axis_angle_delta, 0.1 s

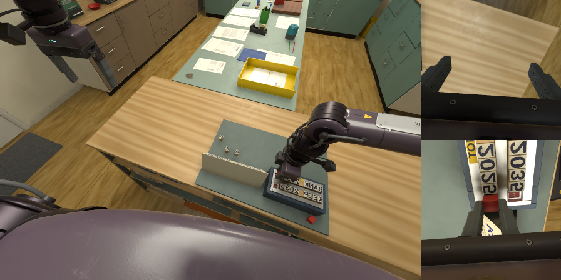R 393 -197 107, 0 0 -100, -98 18 0, 21. L 433 398 397, 0 0 -100, 0 100 0, 110. Base. Camera 125 14 660, 55 10 -83, 19 -98 0

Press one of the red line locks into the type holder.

right position: 0.0 -0.1 -0.4; gripper: 1.2
left position: 0.0 0.0 0.0; rotation: 0.46 -0.89 0.07 0.1
base: 0.0 0.0 0.0
